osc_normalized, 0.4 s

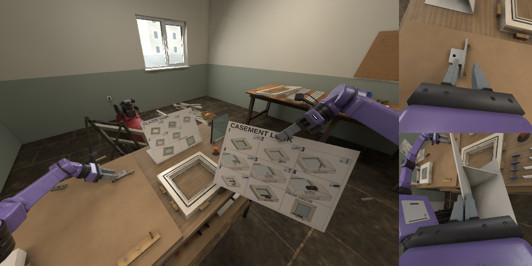R 563 -293 1244, -2 73 -69, 74 -45 -49, 7. L 631 500 927, 47 -52 -72, -74 -67 0, 32. Base. Head 2 32. Camera 140 2 1522, 85 2 -53, 3 -100 0

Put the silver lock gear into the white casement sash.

[0.000, 0.000, 0.000, 0.000, 0.000, 0.000, 1.00, -0.003, -0.002, -0.163, 0.000, 0.000, 0.000, 0.31, 0.000, 0.000, 0.000, 0.000, 0.000]
